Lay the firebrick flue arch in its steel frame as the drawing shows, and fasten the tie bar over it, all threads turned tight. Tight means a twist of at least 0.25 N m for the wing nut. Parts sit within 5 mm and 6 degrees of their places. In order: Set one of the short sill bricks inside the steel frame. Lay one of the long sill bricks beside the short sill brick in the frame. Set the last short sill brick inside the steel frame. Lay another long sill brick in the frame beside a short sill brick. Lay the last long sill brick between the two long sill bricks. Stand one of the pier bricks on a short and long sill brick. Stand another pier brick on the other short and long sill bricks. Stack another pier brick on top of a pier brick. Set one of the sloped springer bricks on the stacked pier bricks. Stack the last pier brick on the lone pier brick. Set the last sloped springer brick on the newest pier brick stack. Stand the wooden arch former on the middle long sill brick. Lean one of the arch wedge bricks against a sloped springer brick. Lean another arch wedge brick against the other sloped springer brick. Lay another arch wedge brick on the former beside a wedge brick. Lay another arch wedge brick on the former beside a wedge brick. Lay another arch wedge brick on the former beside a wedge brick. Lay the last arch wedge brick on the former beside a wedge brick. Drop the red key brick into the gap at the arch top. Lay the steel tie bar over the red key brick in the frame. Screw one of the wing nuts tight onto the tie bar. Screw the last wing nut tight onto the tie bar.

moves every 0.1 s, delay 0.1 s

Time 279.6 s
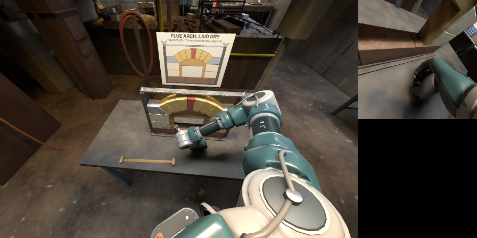C548 R527666339502600499584499554033t515523624i521571625m504571625r487572621l473574609e571571326

hold
Rt500505500i500495500m500495500r500495500l500496500
hold
Ri500495500m500495500r500495500l500496500
Rt500504500i500494500m500495500r500495500l500495500
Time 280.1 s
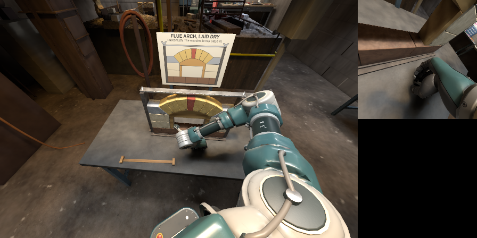C548 R527666340502600500584499554027t515525624i521568626m504567625r487568621l473571609e571571326

Rt500504500i500494500m500495500l500495500
Rt500504500i500494500m500495500r500495500l500495500
Rt500504500i500493499m500495500r500495500l500494500
Rt500504500i500492499m500495500r500495500l500494500
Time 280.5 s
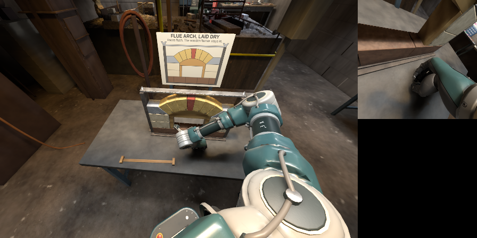C548 R527666340502600500584498554017t515530624i521563626m504561626r487562621l472564609e571571326

Rt499504500i500493499m500495500r500495500l500494500
Rt500499500i500495500m500499500r500495500l500494500
Rt500504499i499499499m500499499r500495500l500495500
Rt501510497i499496498m500497498
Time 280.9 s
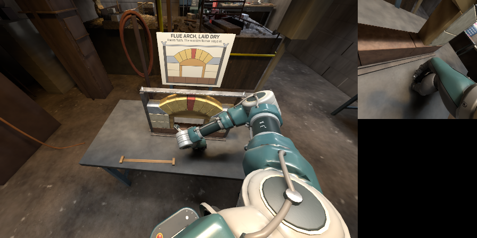C548 R527666340502600500584499554011t515531625i522557626m504558626r487555622l472557610e571571326

Rt501517495i499493497m500496498
Rt501517494m500495498
Ri500492497m500494498r500499500
Rt501515495i500492497l500499500
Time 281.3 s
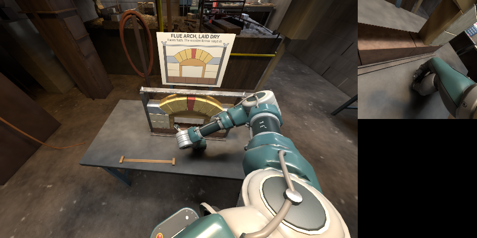C548 R527666340501600500584499554008t516534624i521557625m504558625r487553621l472554609e571571326

Rt499513496m501493498
Rr500499500
hold
R499496499500498500500
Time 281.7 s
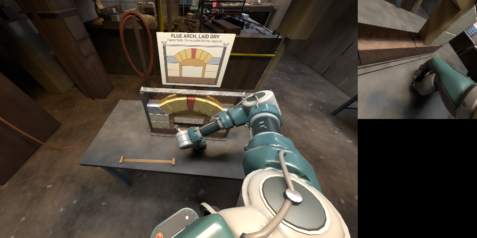C548 R527666340502600500584499554006t517535624i521555624m504558626r487552622l472554609e571571326

R499487499500496500500
R498474499500492500500i499495498m500492496r501497499
R496462499501488500500t498509497i499497499m500494497
R493452498501483500500t497509497e519476493
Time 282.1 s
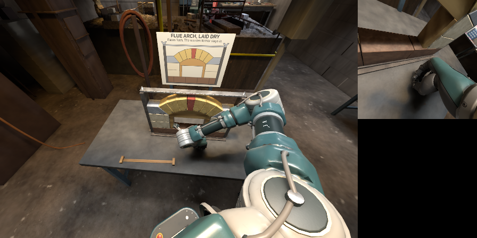C548 R526659339502600499579499561006t517535624i521555624m504558626r488552622l472554609e576566324

R489445498500477500500t497510497r500499499e523472490
R484441499500472500500t497512496i500495498m500493497e523474487
R481442499500470500500t498514495i500494498e523476486
R478444499500469499500
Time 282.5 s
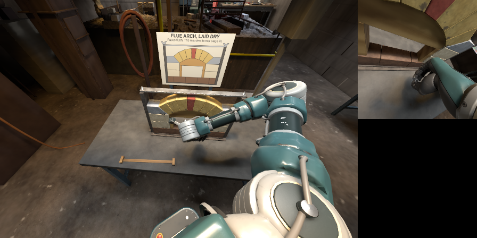C548 R521635340501600500553499585006t516535624i521555624m504558626r488551621l472554609e585555320

R476447500500467499500t498514495
R474449502500466500500
R473451504499466500500
R471453505500466500500
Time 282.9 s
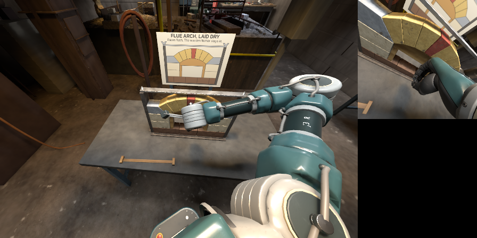C548 R512615341502600500513500599006t516536624i521555625m503558626r487552621l472554609e590550316

R470455507500466500500
R469457510500465500500e500488498
R467458512500465500500t497514495m501492496e496485502
R466460515500465501500e490485506
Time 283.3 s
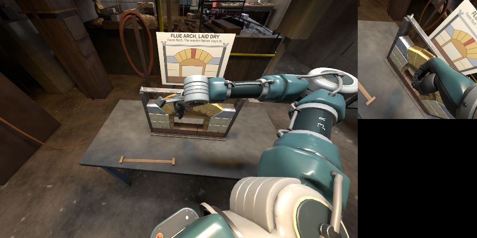C548 R499596344502600499463502593006t516536624i521555625m503558626r487552621l472553609e591545314

R464463517500465501500
R462467521500466500500
R459471524500466500500
R457476528500467501500
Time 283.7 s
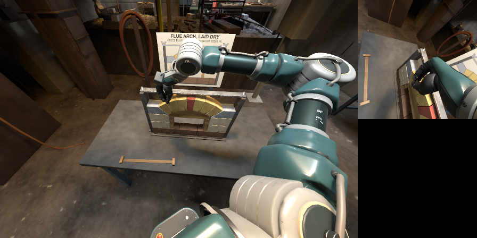C548 R484581352502600499422503563006t516535624i521555625m503558625r487552621l472553609e583538319

R455481531500468501500
R457488531501471500500
R461496529501476500500e447502519
R470503523501483501500t496514495i500495498e457504513
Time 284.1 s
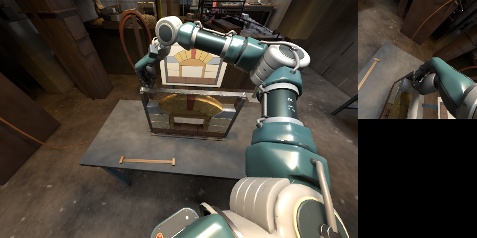C548 R464573367502600498401503516006t516535624i521555625m503558625r487552621l472553609e557536331

R480508515501492501500
R490509507
R497504502501500500500
hold
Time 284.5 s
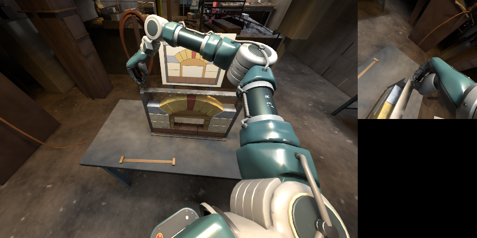C548 R456576373502600499400502505006t516535624i521554624m503558626r487552621l472553609e549537333

hold
hold
hold
R499503497
R499505496
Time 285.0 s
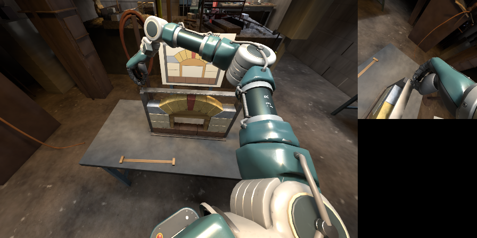C548 R456576373502600499400502505006t516535624i521554624m503558626r487552621l472554609e549538334

R500506497
R500505498
R500505498
R500505498
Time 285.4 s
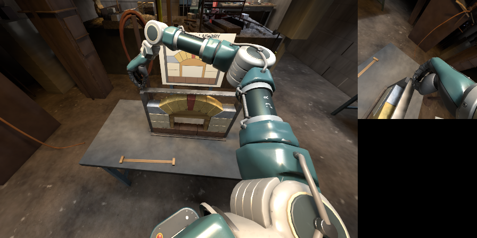C548 R456578373502600499400502505006t516535624i521554624m503558626r487552621l472553609e550539334

R500504498
R499503498500502500500
R499501499500513500500
R499500499500526500500
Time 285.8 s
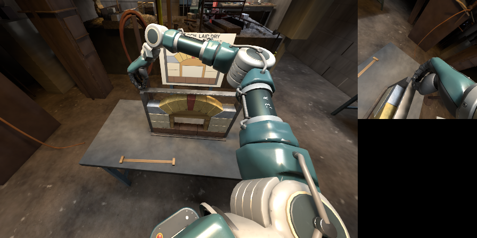C548 R456580373502600499401502512006t516535624i521554624m503558625r487552621l472553609e551539333

R499499499500536500500t495514495i499497499m501491496e509481494
R499499499500541500500
R499499499500544500500
R499499500500545500500
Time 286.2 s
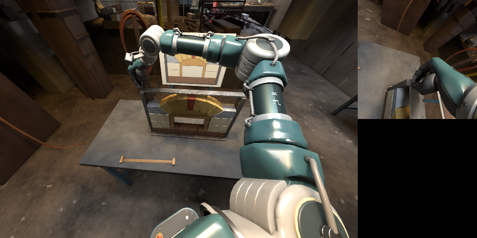C548 R456580373502600499424502565006t514535624i521555625m504558626r487553622l472553609e553530331

R499500500500546500500e477477497
R499499500500550499500
R499499500500554499500
R500499501501557500500e449487497
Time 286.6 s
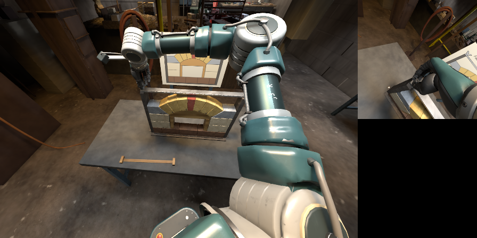C548 R456580374502600499476502597006t514535624i521555625m504558626r487553622l472553609e545523330

R500499500501555500500
R500499499500536499500t498514495
R500499498500514499500
R500499497500503500500
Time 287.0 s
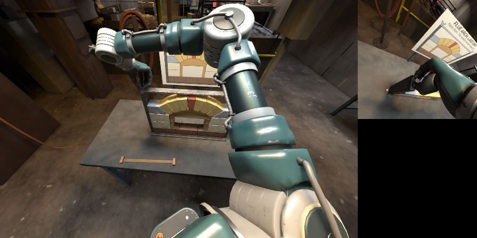C548 R456580375502600499539500592006t514535624i521554624m504558626r487553622l472554609e527520329

hold
R500499498
Rt498511496i500498499m501492496
R500498498t499504499i500499500m500497499r500499500
R501497498t500499500i500501500m500501500r500501500
R500497498500499500500t500499500l500502500
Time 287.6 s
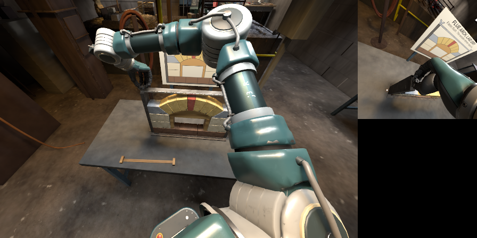C548 R456580375502600500540499592007t515534624i521554624m504558626r487553622l472554609e526520329

R499498499500498500500t499499500i500502500m500502500r500502500l500503500
R497499502500496500500t499498500i500502500m500502500r500503500l500504500
R494499506500495500500t500495500i500507500m500506500r500507500l500506500
R494500511500493500500t500489499i500513500m500510499r500516500l500514500
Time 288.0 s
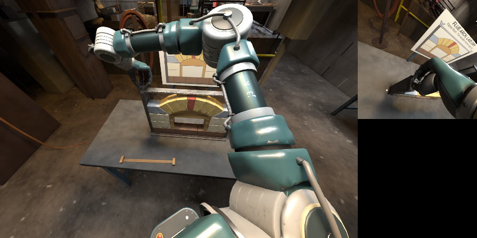C548 R455579376502600500537499593012t515532624i521557625m504561626r487555622l472556609e526520329

R495500515500491500500t501487499i500513500m500510499l500516500
R499500517500491500500t500493500i500509501
R503499516500491501500r500504500l501506500
R507499513500490501500t501504500e512502502
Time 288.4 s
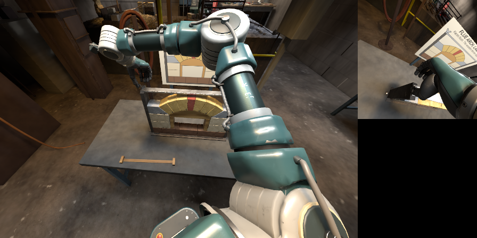C548 R454579382502600499526500597039t514517624i521570625m504571625r487571622l472572610e526522330

R511500509501490500500t501507500i500501500
R513500503501491500500t500508500
R514500497500491500500t498507500
R512499491500490500500t497505500
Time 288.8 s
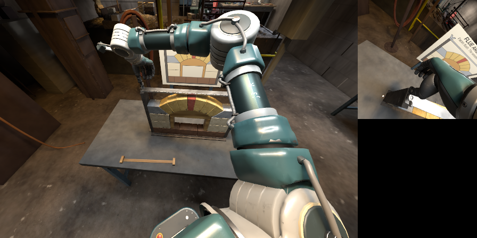C548 R458579386502600499511501599036t518521625i521572626m504572625r487572622l473575610e535522331

R509499486500490500500
R504500483500490500500t495500500
R498500482500490500500t495497500
R492500482500490500500t496495500
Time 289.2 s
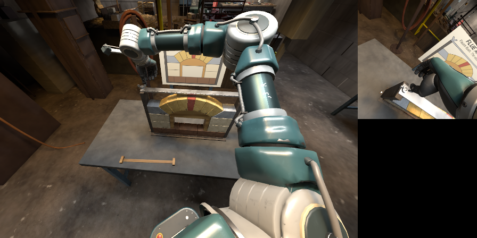C548 R461579382502600499498501600029t517528624i521572626m504572625r487572622l473575610e541522330

R487500484500490500500t498493500
R483500488500490500500t499492500
R480500493500490500500t502492501e490500501
R480500500500491500500t504494501
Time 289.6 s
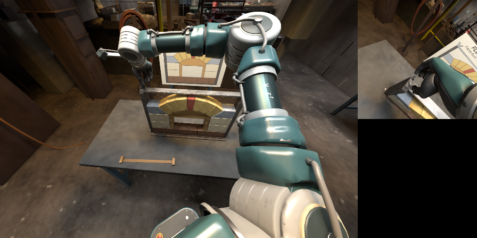C548 R457579377502600499484501599033t510524624i521572626m504572625r487572622l473575610e541523330

R482500505500491500500t506497501
R487500509500490500500t507501500
R492499513500490501500t507504500
R498499514500491501500t505506500
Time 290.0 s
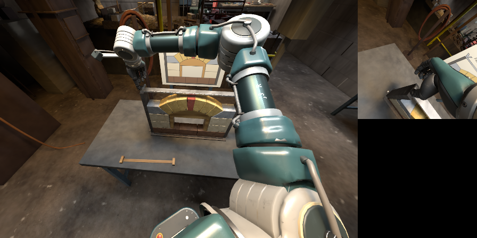C548 R450580380502600499468502595043t514514625i521572626m504572625r487572622l473575610e537525332

R504500513501491500500t503508500
R509500509501491500500t500509499
R512499505500491500500t498508499
R514499499500491500500t496506499
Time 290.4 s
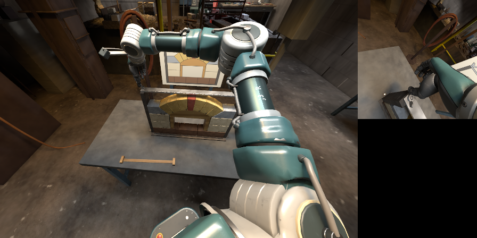C548 R451580385502600499457502590038t520519625i521572626m504572625r487572622l473575610e539527332

R514500494500490500500
R512500489500490500500t494501500
R509501485500490500500t494498500e516501498
R503501481500490500500t494495500
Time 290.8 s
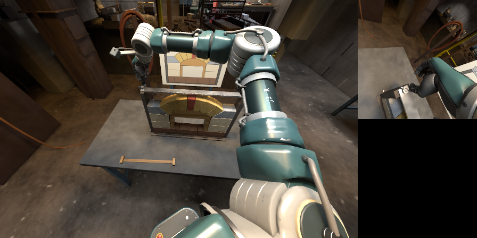C548 R456580384502600499444502583029t518528623i521572626m504572625r487572622l473575610e547529332

R497500479500490500500t495493501
R491500481500491500500t497491501
R486500483500491500500t500491501
R483500488500490500500t503492501
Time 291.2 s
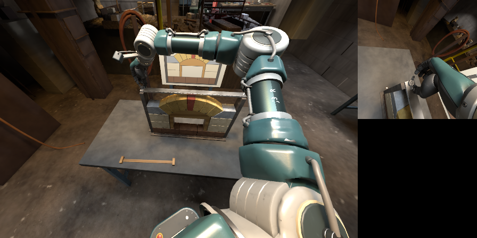C548 R455580377502600500433501574032t510525623i521572626m504572625r487572622l473575610e550529331

R481500493500490500500t506495501
R482500499500490500500t508499501
R484500505500491500500t509503501
R489500510500491500500t507506500
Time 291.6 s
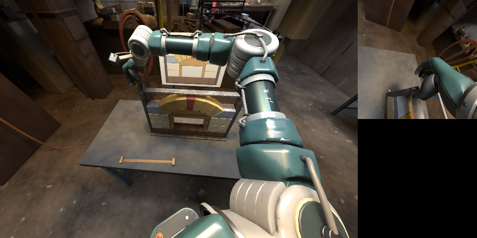C548 R448580375502600500423502564044t511513625i521572626m504572625r487572622l473575610e545530333

R494500512500491500500t504509500
R500500512500491500500t501510499
R506499511500490500500t499510499
R511499507500490500500t497508499
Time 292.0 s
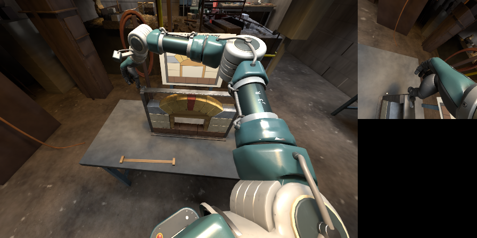C548 R446580380502600499415502552039t520518625i521572626m504572625r487572622l473575610e542534334

R515499503500491500500t495505499
R516500497500491500500t494501500e513504499
R516501492500490500500t493498500
R512501487500490500500t494495501
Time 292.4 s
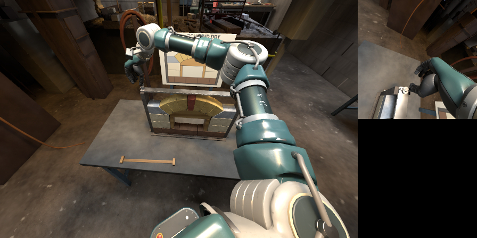C548 R451580381502600499408502540029t519528623i521572626m504572625r487572622l473575610e545536334

R509501483500490500500t495492501
R503501480500490499500t497490501
R498501479500491499500t500490501
R491501480500491500500t503492501
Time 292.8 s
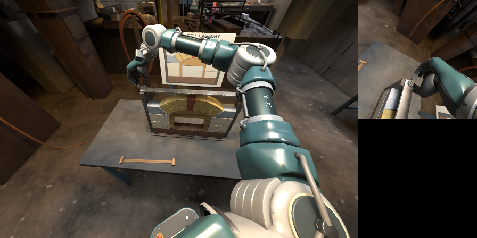C548 R454580376502600500403502526031t510526624i521572626m504572625r487572622l473575610e550537333

R487500483499490500500t505494501
R484500489499490500500t507498501
R482500495500491500500t508502501
R484500501500491500500t507506500
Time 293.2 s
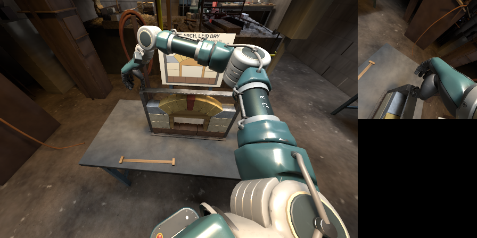C548 R449580370502600499401502512043t511514625i521572626m504572625r487572622l473575610e546539334

R487499505500490500500t504509500
R492500509500490500500t501510499
R497499512500491500500t499510499e482502501
R504499512500491500500t497508499
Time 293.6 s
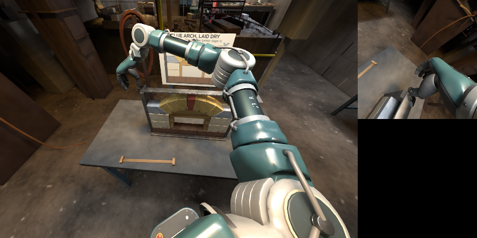C548 R444580373502600499400501497040t520517625i521572626m504572625r487572622l473575610e538541336

R509499510501491500500t495505499
R514501506501490500500t494502499
R517501502500490499500t494499500
R517501497500491499500t494496500
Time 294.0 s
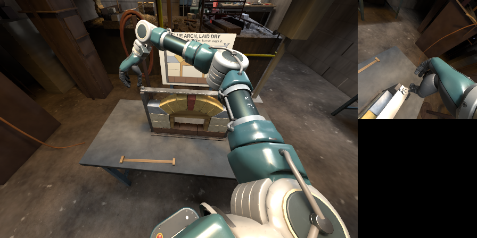C548 R447580377501600499401501483029t519528623i521572626m504572625r487572622l473575610e535542336

R516500491500491500500t495493501
R514500486500490500500t497491501
R510501482500490499500t500489502
R504501481500491499500t503490502
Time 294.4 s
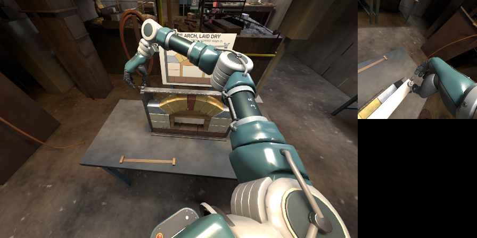C548 R453580374501600500405501469030t510527623i521572626m504572625r487572622l473575610e539543336

R499500482500493499500t506493501
R498499487499496500500t507497501
R499499493499498500500t508501500
Rt506504500
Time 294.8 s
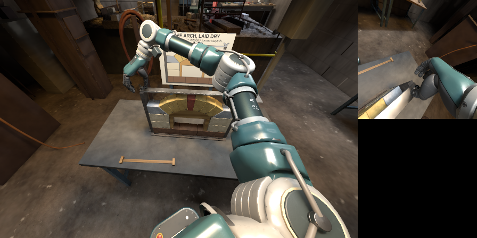C548 R454580368501600499409501460043t511515625i521572626m504572625r487572622l473575610e540544336

Rt504505500
Rt502506500
R502500501t501507500
R505499503t500508499e501498500
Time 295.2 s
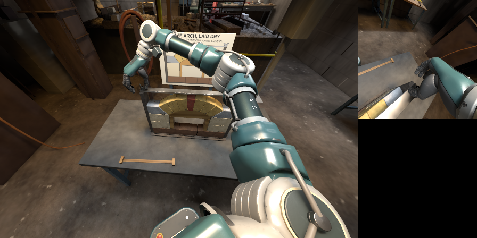C548 R454580368501600499409501459041t517516625i521572626m504572625r487572622l473575610e540544336

R507499504t499508499e502497500
R507499504t498505499
R505500503t498501500
R503499501t498498500
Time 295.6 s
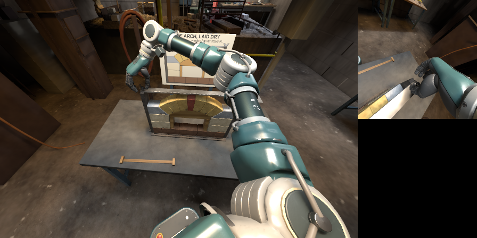C548 R457580370501600499409501459033t517524624i521572626m504572625r487572622l473575610e541544336

Rt499497500
hold
hold
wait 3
R500500498
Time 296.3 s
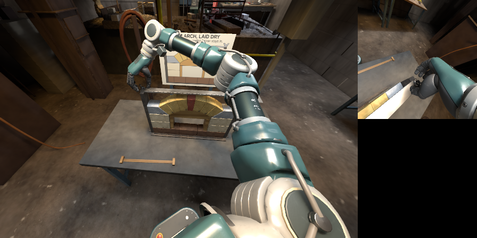C548 R458580371501600499409501459036t515521624i521572626m504572625r487572622l473575610e542544336

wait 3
Rt501511500r500491500
Rt502519499r500489499
Rt502520499r500489499
Rt502517498r501488497
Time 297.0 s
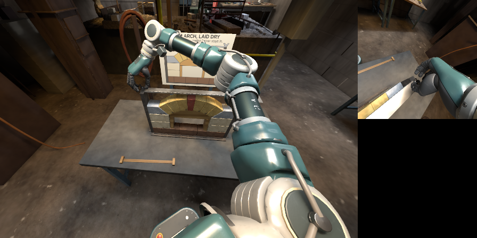C548 R458580371501600499409501459024t517533624i521572626m504572625r487564622l473574610e542544336

Rt502523494r501489497
Rt502526490r501491497
Rt502528487r501490497
Rt500519490r500496499
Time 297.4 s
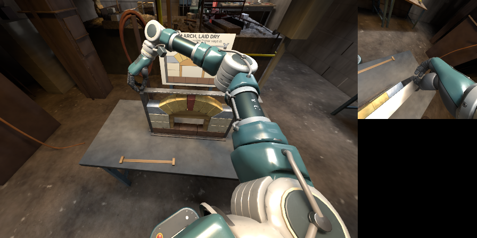C548 R458581371501600499409501459004t519554620i521572626m504572625r488551618l473574610e542544335

Rt498506495r500499500
Rt496488504r500502501
Rt498483507r500502501
Rt497472511
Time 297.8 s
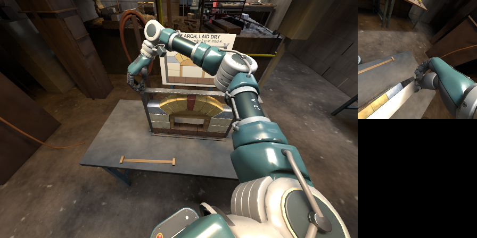C548 R457580371501600499409501459000t518563614i521573626m504572625r488549618l473574610e542544336

R502501499500503499500t496464512
R501502500500514499500t495460512
R501505502501527499500t493460509
R499506504501538499500t489465505e526491495
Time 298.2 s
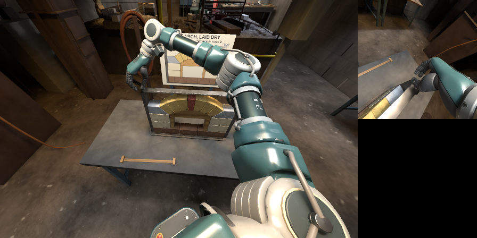C548 R457580371502600499403502478031t517527627i521573626m504572625r488551619l473574610e547543336

R496502501500544500500t497501500e524482493
R495500498500546501500t503523497r500496498e518476492
R496499498501545501500t506529495r501494496e508474493
R496499499500545500500t504521495r501491495
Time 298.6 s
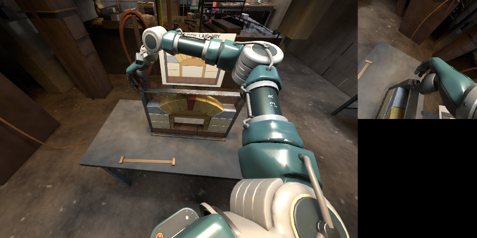C548 R455580371502600499406502534026t515531626i521573626m504572625r487554620l473575610e553536332

R497499500500546500500r502488493
R496498501501546500500t502512496r502487493
R496498502501549500500t502515494e470478497
R497498503501554500500t502519492e458479497
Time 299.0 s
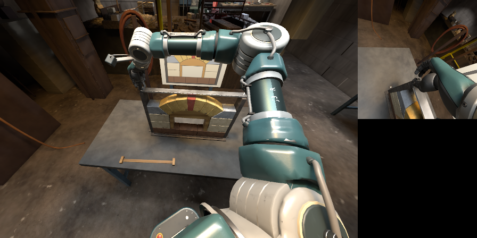C548 R454581372502600498447502585015t517542624i521573626m504572625r488552619l473575610e549527331

R498498504501558499500t501520491
R499498505501559499500t500522490r501487493e444491496
R500498505501549499500t500524489r501486493e452496495
R501499502501527499500
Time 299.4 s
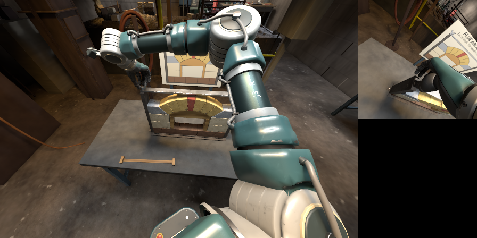C548 R454580375502600499531501595019t513539625i521573626m504572625r487558621l472575610e526520329

R502499500501509500500
hold
hold
Rt501506498r501491497
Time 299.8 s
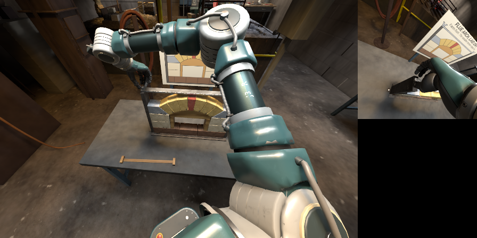C548 R454580376501600499537500593019t512538625i521573626m504572625r487559621l472575610e525520329

Rt500501500r500499500
R501499498t500499500i500501500m500501500r500501500l500501500
Ri500502500m500502500r500502500l500502500
Rt500500499i500503500m500503500r500502500l500503500
R498499498500500500500t500499499i500503500m500503500r500502500l500503500
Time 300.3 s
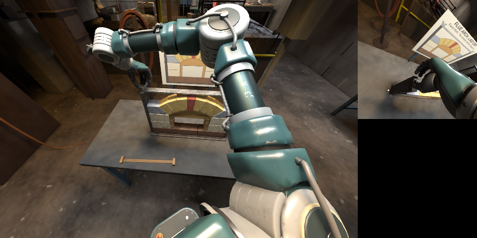C548 R454580376502600499538500592024t512535625i521574626m504573625r487561622l472576610e524519329

R498498498500499500500t501492499i500505500m500506500r501506499l500506500
R498496498500498500500t502486499i500503500m500503500l501504500
R501490498500494500500t502489500i500499500m500501500r500508500l501501499
R506484499500489500500t502495500i500497500m500497500l501498499
